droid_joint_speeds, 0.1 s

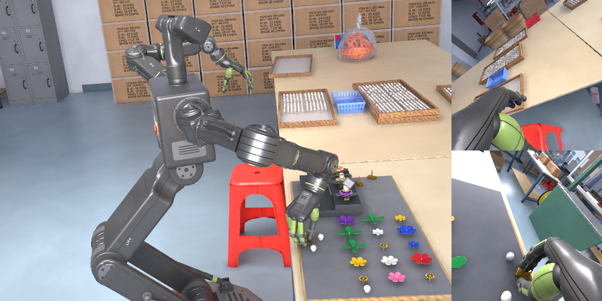R joints 104 74 -131 109 -91 100 7, 281 -447 24, 0 0 -100, -88 -47 0, 13, tips 15 32 124, 24 60 125, 6 60 125, -10 41 65, -21 39 58. L joints 60 121 -49 124 104 -57 11, 314 456 254, 0 0 -100, -100 0 0, 96, tips 15 12 123, 21 -106 124, 4 -106 125, -13 -107 122, -28 -104 102. Torso joints 346. Base. Camera -153 -1725 815, 17 92 -35, 97 -21 -9

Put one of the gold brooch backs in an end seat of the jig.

[0.00, 0.00, 0.00, 0.00, 0.00, 0.00, 0.00, 1.00, 0.000, 0.000, 0.000, 0.000, 0.000, 0.000, 0.000, 0.000, 0.000, -0.002, 0.005, -0.011, 0.007, 0.001, -0.014, 0.00, 0.00, 0.00, 0.00, 0.00, 0.00, 0.00, 0.00, 0.000, 0.000, 0.000, 0.000, 0.000, 0.000, 0.000, 0.000, 0.000, 0.000, 0.000, 0.000, 0.000, 0.000, 0.000, 0.000, 0.000, 0.000, 0.00]
